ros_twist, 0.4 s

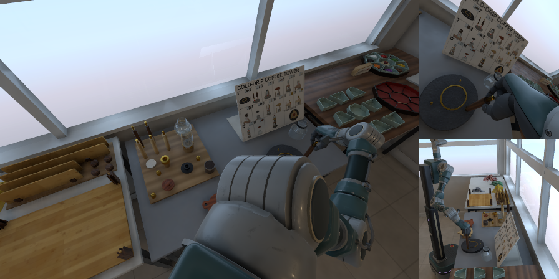R -89 -679 165, 2 -1 -100, 58 -82 2, 5, tips 14 33 125, 16 62 125, 6 45 69, -10 42 62, -21 41 56. Base. Head -61 53. Camera 83 -71 804, 29 -53 -80, -88 -48 0

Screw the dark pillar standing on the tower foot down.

twist: {linear: {x: 0.000, y: 0.000, z: 0.000}, angular: {x: 0.00, y: 0.00, z: 0.00}}
gripper: {position: 0.012}
thumb: {thumb_x: -0.011, thumb_y: -0.051, thumb_z: 0.013}
index: {index_x: -0.010, index_y: 0.050, index_z: 0.013}
middle: {middle_x: 0.000, middle_y: 0.000, middle_z: 0.000}
ring: {ring_x: 0.000, ring_y: 0.000, ring_z: 0.000}
little: {little_x: 0.000, little_y: 0.000, little_z: 0.000}
cmd_vel: {linear: {x: 0.000, y: 0.000}, angular: {z: 0.000}}
head: {pan: 0.00, tilt: 0.00}
